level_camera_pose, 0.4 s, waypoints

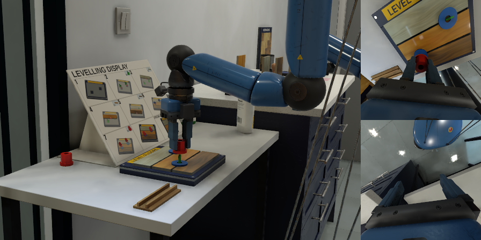R 417 265 1505, 0 100 0, -67 0 -74, 94. L 5 320 1185, 1 100 0, 88 0 48, 29. Base. Camera 1290, 0 21 98, 100 -2 0
R604566626500600500433500426094 L501580546501600500588500548029 B500500500

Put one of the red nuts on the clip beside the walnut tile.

L501583546500600500567500574025
